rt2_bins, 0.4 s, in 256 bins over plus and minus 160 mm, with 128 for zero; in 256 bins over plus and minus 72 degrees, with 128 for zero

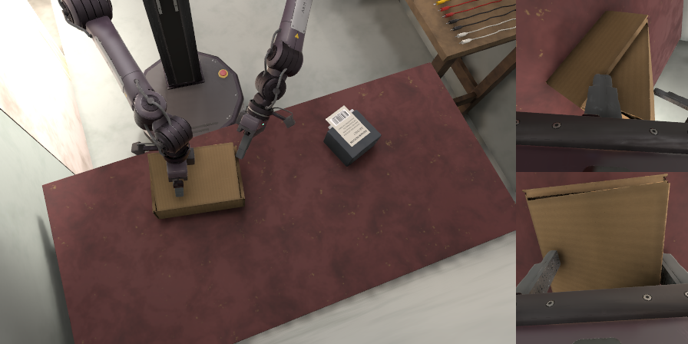R 643 -71 929, 7 -12 -99, -99 9 -8, 104. L 620 110 914, 54 -52 -66, 48 -46 75, 0. Base. Camera 1054 10 1975, -33 12 -94, 25 97 3

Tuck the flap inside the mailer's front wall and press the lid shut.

0 127 128 127 128 128 128 16 128 128 128 128 128 128 254 128 128 128
